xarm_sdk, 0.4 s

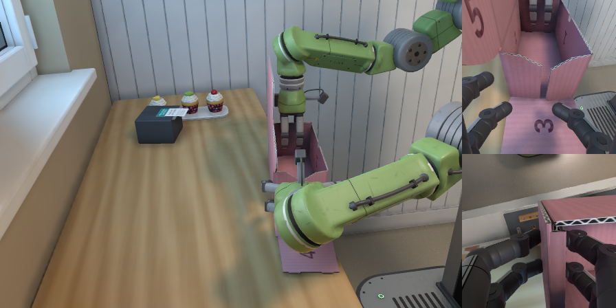R 441 -152 835, 2 6 -100, 19 98 6, 3, tips 18 -3 142, 18 17 142, -18 18 141, -18 -1 142. L 500 136 870, -18 -89 -42, -98 20 0, 126, tips 18 91 139, 18 -56 147, -18 -38 146, -18 23 147. Base. Camera 685 813 1326, -8 -88 -46, -99 12 -6
right.set_servo_cartesian([441.1, -152.2, 834.8, 176.7, 0.3, 169.0])
right.set_gripper_position(22)
right.move_thumb(18.0, -2.6, 142.0)
right.move_index(18.4, 16.6, 141.6)
right.move_middle(-18.4, 18.0, 141.3)
right.move_ring(-18.4, -1.2, 141.5)
left.set_servo_cartesian([500.1, 136.0, 870.0, -179.6, -64.9, -101.8])
left.set_gripper_position(850)
left.move_thumb(18.1, 90.6, 138.6)
left.move_index(18.4, -55.7, 146.7)
left.move_middle(-18.4, -38.3, 146.5)
left.move_ring(-18.4, 23.4, 146.9)
base.move(0.0, 0.0, 0.0)

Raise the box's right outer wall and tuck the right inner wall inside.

right.set_servo_cartesian([445.8, -152.0, 829.6, 177.3, -0.2, 170.8])
right.set_gripper_position(0)
right.move_thumb(18.2, 16.0, 130.1)
right.move_index(18.4, -2.6, 134.2)
right.move_middle(-18.4, -3.4, 133.5)
right.move_ring(-18.4, 24.8, 123.5)
left.set_servo_cartesian([470.3, 194.1, 869.9, -143.4, -48.2, -137.8])
left.set_gripper_position(575)
left.move_thumb(18.1, 54.9, 146.7)
left.move_index(18.4, -44.8, 146.9)
left.move_middle(-18.4, -43.2, 146.8)
left.move_ring(-18.4, 43.3, 146.9)
base.move(0.0, -0.1, 0.0)
